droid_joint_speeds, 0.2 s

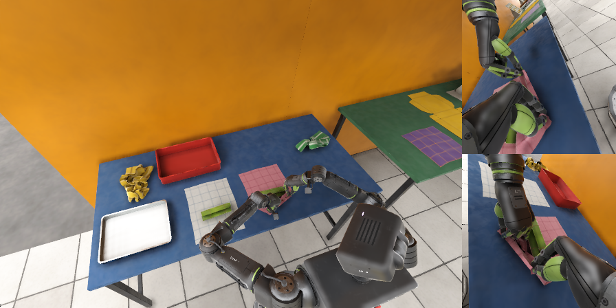R joints 52 34 -48 104 61 -78 11, 486 -83 861, -10 3 -99, 71 70 -5, 0, tips 14 41 125, 23 49 125, 6 51 127, -10 43 56, -22 42 51. L joints 67 37 -79 104 76 -54 -8, 446 30 813, 1 -1 -100, -31 95 -1, 0, tips 15 -32 123, 21 -45 124, 4 -43 123, -12 -47 121, -28 -87 110. Torso joints 353. Base. Camera -35 405 1909, 64 -19 -74, -31 -95 -2

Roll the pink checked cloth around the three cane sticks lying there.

[0.00, 0.00, 0.00, 0.01, 0.00, 0.00, 0.00, 1.00, 0.000, 0.000, 0.000, 0.000, 0.000, 0.000, 0.000, 0.000, 0.000, 0.000, 0.000, 0.000, 0.000, 0.000, 0.000, 0.03, 0.01, 0.02, 0.01, 0.04, -0.03, -0.01, 1.00, 0.000, 0.000, 0.000, 0.000, 0.000, 0.000, 0.000, 0.000, 0.000, 0.000, 0.000, 0.000, 0.000, 0.000, 0.000, 0.000, 0.000, 0.000, 0.00]
